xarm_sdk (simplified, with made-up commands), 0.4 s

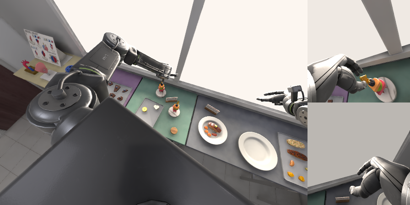R 592 -201 420, 24 51 -82, 91 -43 0, 21, tips 13 16 104, 13 63 105, 5 37 63, -9 34 55, -18 32 50. L 571 311 194, 0 -1 -100, -71 -71 1, 21, tips 13 -23 104, 19 -56 105, 5 -56 105, -8 -34 55, -17 -33 50. Base. Head 37 62. Camera 106 39 819, 38 29 -88, 60 -80 0
right.set_servo_cartesian([592.4, -201.2, 420.3, 179.8, -34.7, 65.0])
right.set_gripper_position(221)
right.move_thumb(13.0, 16.1, 104.0)
right.move_index(12.6, 62.8, 105.0)
right.move_middle(5.5, 36.6, 62.5)
right.move_ring(-8.7, 34.1, 55.3)
right.move_little(-18.3, 32.5, 50.4)
left.set_servo_cartesian([570.9, 310.6, 194.2, 179.6, -0.2, -45.0])
left.set_gripper_position(220)
left.move_thumb(12.8, -22.6, 104.0)
left.move_index(19.5, -55.7, 105.0)
left.move_middle(5.3, -56.3, 105.3)
left.move_ring(-7.9, -34.0, 55.0)
left.move_little(-17.5, -33.1, 50.2)
base.move(0.0, 0.0, 0.0)
head.move(37.1, 61.7)

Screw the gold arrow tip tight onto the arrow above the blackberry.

right.set_servo_cartesian([592.7, -201.8, 419.9, 179.8, -34.7, 64.9])
right.set_gripper_position(220)
right.move_thumb(12.8, 16.1, 104.0)
right.move_index(12.5, 62.8, 105.0)
right.move_middle(5.5, 36.7, 62.6)
right.move_ring(-8.8, 34.2, 55.0)
right.move_little(-18.0, 32.4, 50.5)
left.set_servo_cartesian([570.5, 310.0, 189.9, 180.2, 0.2, -2.3])
left.set_gripper_position(219)
left.move_thumb(12.8, -21.7, 104.2)
left.move_index(19.4, -55.2, 105.0)
left.move_middle(5.3, -56.3, 105.2)
left.move_ring(-8.0, -34.0, 54.5)
left.move_little(-17.3, -33.1, 50.3)
base.move(0.0, -0.1, 0.0)
